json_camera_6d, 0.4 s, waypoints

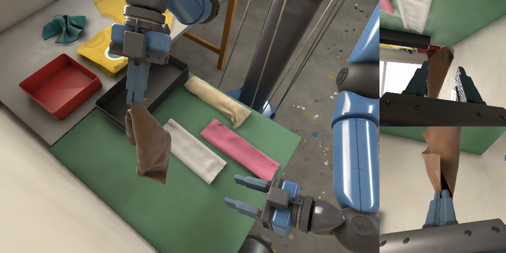R -104 -54 418, -19 93 32, 98 21 -2, 2. L 105 148 496, -81 -13 58, -46 74 -49, 49. Base. Camera 1503, 1 -47 -88
{"right": {"position": [-0.104, -0.054, 0.418], "rotation": [0.085, -0.308, 0.948, 0.978, 0.208, -0.020], "gripper": 0.002}, "left": {"position": [0.105, 0.148, 0.496], "rotation": [0.366, 0.658, 0.658, -0.463, 0.742, -0.485], "gripper": 0.049}, "base": [0.000, 0.000, 0.000]}

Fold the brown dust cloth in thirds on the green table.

{"right": {"position": [-0.104, -0.054, 0.418], "rotation": [0.084, -0.308, 0.948, 0.978, 0.208, -0.019], "gripper": 0.003}, "left": {"position": [0.105, 0.148, 0.496], "rotation": [0.366, 0.658, 0.658, -0.463, 0.742, -0.485], "gripper": 0.049}, "base": [0.000, 0.000, 0.000]}
